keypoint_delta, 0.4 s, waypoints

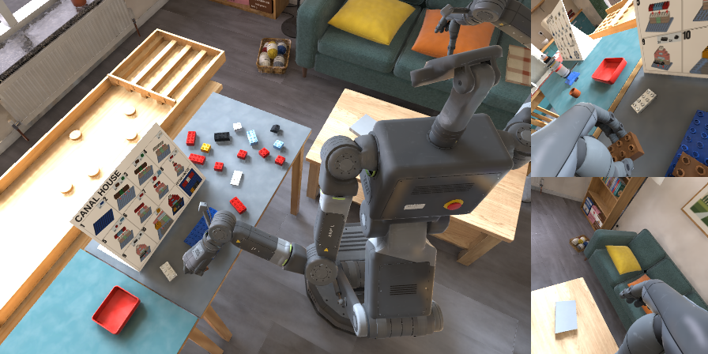R 547 785 991, 0 100 0, -5 0 100, 96, tips 15 -12 123, 21 106 124, 4 106 125, -13 107 122, -28 104 102. L -256 1131 380, 0 100 0, 85 0 52, 25, tips 15 -27 124, 23 -67 125, 7 -67 125, -9 -40 59, -21 -40 54. Base. Camera 1207, -3 85 53, 100 4 0

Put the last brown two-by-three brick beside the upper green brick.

R500500500 L523494565493500478510501521t503470488i498516495m499516493r499499497l500499498 B500500500
